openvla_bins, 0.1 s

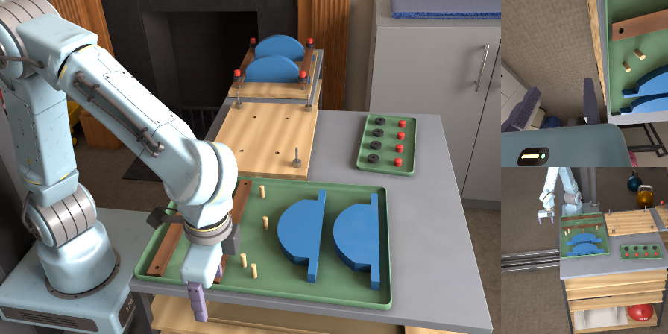R -55 164 724, 6 81 58, 21 -58 79, 72. Base. Camera 654, -6 -81 -58

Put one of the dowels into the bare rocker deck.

130 125 130 128 128 128 113 128 128 128
